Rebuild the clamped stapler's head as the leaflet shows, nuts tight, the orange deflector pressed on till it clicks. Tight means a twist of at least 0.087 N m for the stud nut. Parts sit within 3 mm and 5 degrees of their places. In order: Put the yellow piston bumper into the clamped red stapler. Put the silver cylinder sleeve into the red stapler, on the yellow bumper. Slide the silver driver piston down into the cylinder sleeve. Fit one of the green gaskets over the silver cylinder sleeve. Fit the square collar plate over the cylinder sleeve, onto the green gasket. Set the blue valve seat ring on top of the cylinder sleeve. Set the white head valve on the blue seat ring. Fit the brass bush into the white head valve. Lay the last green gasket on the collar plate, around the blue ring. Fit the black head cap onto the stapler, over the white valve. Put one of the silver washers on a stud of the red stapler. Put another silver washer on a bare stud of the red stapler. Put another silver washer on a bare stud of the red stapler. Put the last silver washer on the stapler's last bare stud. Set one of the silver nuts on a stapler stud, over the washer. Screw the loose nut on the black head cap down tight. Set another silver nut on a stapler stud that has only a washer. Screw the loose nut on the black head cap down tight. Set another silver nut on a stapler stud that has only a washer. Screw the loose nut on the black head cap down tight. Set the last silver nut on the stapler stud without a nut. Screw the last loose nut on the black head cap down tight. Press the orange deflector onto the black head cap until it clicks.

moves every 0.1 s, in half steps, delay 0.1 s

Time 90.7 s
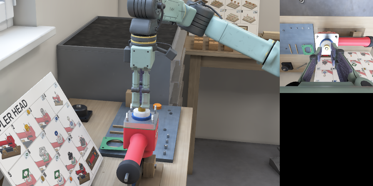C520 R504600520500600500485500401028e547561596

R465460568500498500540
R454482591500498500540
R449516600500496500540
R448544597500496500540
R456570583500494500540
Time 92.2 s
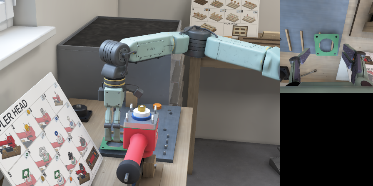C520 R485643558500600500493500400095e551586619

hold
hold
hold
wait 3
R502512501
R503524499
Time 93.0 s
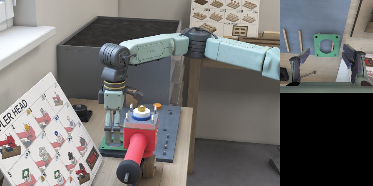C520 R485644558500600500494500400095e551587619

R503532499
R501530498
R501518498
R500506500
hold
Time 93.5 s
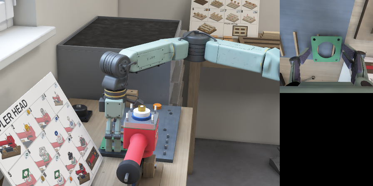C520 R486651558500600500494500400095e551590620

R500500500500500500480
R500500500
hold
hold
hold
hold
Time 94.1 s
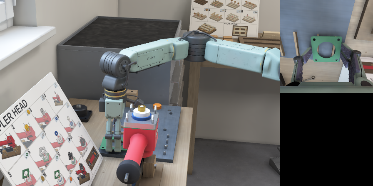C520 R486651558500600500494500400084e551590620

hold
hold
hold
hold
R500492500
R500480500
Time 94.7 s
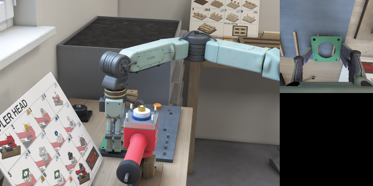C520 R486651558500600500494500400083e551590620

R501450498
R502420497500502500500
R503394490
R507384483500504500500
R511384476500504500500
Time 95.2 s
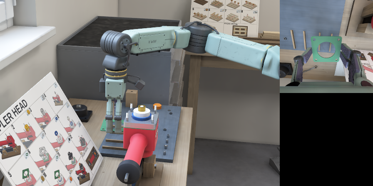C520 R486632557500600500493500400083e551582619

R516384468500504500500
R522388455500504500500
R529398443501506498500
R537412429501506498500
R542428416500506500500
